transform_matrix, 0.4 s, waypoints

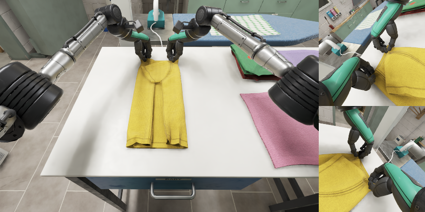R 706 -60 915, -7 10 -99, 82 57 0, 0, tips 17 45 120, 21 59 124, 4 61 124, -13 59 122, -28 61 109. L 710 62 915, -8 -10 -99, -81 59 0, 0, tips 17 -46 119, 21 -60 124, 4 -61 124, -12 -59 122, -28 -61 110. Base. Head 0 42. Camera 141 0 1282, 65 0 -76, 0 -100 0
right matrix: -0.562 0.824 -0.069 0.706 0.819 0.566 0.098 -0.060 0.120 -0.002 -0.993 0.915; gripper: 0.000; thumb: 0.017 0.045 0.120; index: 0.021 0.059 0.124; middle: 0.004 0.061 0.124; ring: -0.013 0.059 0.122; little: -0.028 0.061 0.109
left matrix: -0.582 -0.809 -0.076 0.710 -0.803 0.587 -0.098 0.062 0.124 0.004 -0.992 0.915; gripper: 0.000; thumb: 0.017 -0.046 0.119; index: 0.021 -0.060 0.124; middle: 0.004 -0.061 0.124; ring: -0.012 -0.059 0.122; little: -0.028 -0.061 0.110
base: 0.000 0.000 0.000
head: -0.002 0.734

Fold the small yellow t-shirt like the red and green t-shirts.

right matrix: -0.561 0.825 -0.073 0.701 0.819 0.565 0.096 -0.064 0.120 -0.006 -0.993 0.914; thumb: 0.019 0.067 0.108; index: 0.020 0.041 0.117; middle: 0.004 0.052 0.121; ring: -0.013 0.057 0.122; little: -0.028 0.058 0.109
left matrix: -0.581 -0.810 -0.079 0.705 -0.804 0.586 -0.097 0.066 0.125 0.007 -0.992 0.914; thumb: 0.019 -0.067 0.108; index: 0.020 -0.043 0.117; middle: 0.004 -0.052 0.121; ring: -0.012 -0.057 0.122; little: -0.028 -0.059 0.110
